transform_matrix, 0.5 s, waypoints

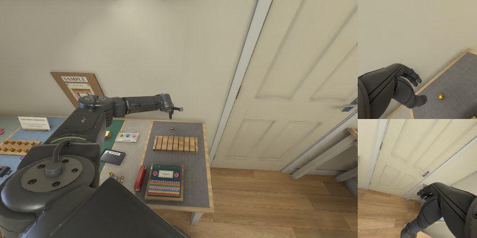R 404 -400 543, 0 0 -100, 100 0 0, 81, tips 13 -8 104, 18 86 105, 3 87 105, -10 87 102, -24 87 87. L 602 412 148, 0 0 -100, -87 -49 0, 29, tips 13 -19 104, 20 -60 105, 5 -60 106, -8 -34 55, -17 -33 50. Base. Head 33 46. Camera 121 43 740, 58 38 -72, 54 -84 0
right matrix: 0.000 1.000 -0.002 0.404 1.000 0.000 0.002 -0.400 0.002 -0.002 -1.000 0.543; gripper: 0.081; thumb: 0.013 -0.008 0.104; index: 0.018 0.086 0.105; middle: 0.003 0.087 0.105; ring: -0.010 0.087 0.102; little: -0.024 0.087 0.087
left matrix: 0.493 -0.870 -0.001 0.602 -0.870 -0.493 -0.001 0.412 0.000 0.001 -1.000 0.148; gripper: 0.029; thumb: 0.013 -0.019 0.104; index: 0.020 -0.060 0.105; middle: 0.005 -0.060 0.106; ring: -0.008 -0.034 0.055; little: -0.017 -0.033 0.050
base: 0.000 0.000 0.000
head: 0.572 0.802

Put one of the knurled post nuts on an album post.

right matrix: 0.000 1.000 -0.001 0.404 1.000 0.000 0.002 -0.400 0.002 -0.001 -1.000 0.543; gripper: 0.065; thumb: 0.013 0.002 0.104; index: 0.018 0.077 0.106; middle: 0.003 0.078 0.105; ring: -0.010 0.078 0.102; little: -0.024 0.081 0.090
left matrix: 0.493 -0.870 -0.001 0.603 -0.870 -0.493 -0.001 0.412 0.000 0.001 -1.000 0.066; thumb: 0.012 -0.018 0.105; index: 0.020 -0.060 0.106; middle: 0.005 -0.060 0.105; ring: -0.008 -0.034 0.054
